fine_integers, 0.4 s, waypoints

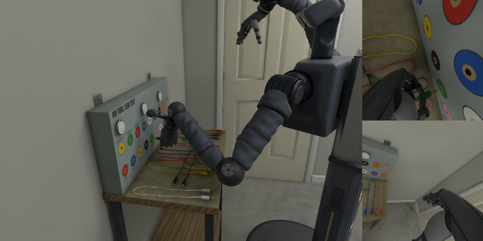R 373 1 1341, 0 0 -100, 100 0 0, 96, tips 15 -12 123, 21 106 124, 4 106 125, -13 107 122, -28 104 102. L 516 447 929, 84 -32 -44, 30 -40 87, 0, tips 17 -36 105, 19 -57 108, 6 -45 63, -10 -43 56, -22 -42 51. Base. Camera -278 963 1369, 73 -59 -35, -64 -77 -5
37339,144,134055,-22214,-22212,7,9600,1493,-1204,12306,2112,10565,12424,394,10632,12532,-1255,10668,12163,-2815,10436,10223,51586,44720,92919,19233,9737,8992,38,1674,-3569,10545,1860,-5698,10795,629,-4516,6262,-1035,-4259,5583,-2199,-4175,5107,0,0,0

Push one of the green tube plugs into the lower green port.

37361,148,134049,-22217,-22206,11,9600,1492,-1200,12307,2112,10562,12425,393,10631,12533,-1256,10666,12164,-2816,10434,10224,52318,45131,92858,19268,9717,8946,0,2111,-6146,8739,2447,-3080,8686,630,-4545,6268,-1045,-4298,5531,-2140,-4111,5114,2,0,-3
